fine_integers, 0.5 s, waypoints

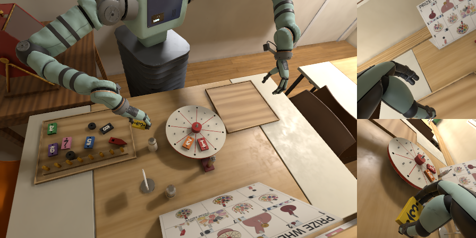R 402 -344 104, -2 -1 -100, 77 63 -2, 48, tips 13 8 105, 17 68 105, 3 69 105. L 623 192 192, -7 -29 -96, -97 25 -1, 58, tips 13 -4 105, 18 -75 105, 4 -75 105. Base. Camera 765 -479 706, -40 39 -83, 62 78 7
40218,-34364,10391,-13356,-28229,225,4792,1277,795,10452,1711,6836,10501,271,6858,10478,62280,19223,19171,17718,-22954,2753,5832,1278,-376,10455,1764,-7472,10519,370,-7463,10542,0,0,0

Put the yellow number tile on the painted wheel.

49274,-24503,11300,-7269,-30342,3,3293,1469,3979,9733,1684,4766,10090,320,5718,10196,62270,19234,19177,17704,-22951,2762,5847,1285,-383,10457,1763,-7501,10526,369,-7445,10540,2,-3,1
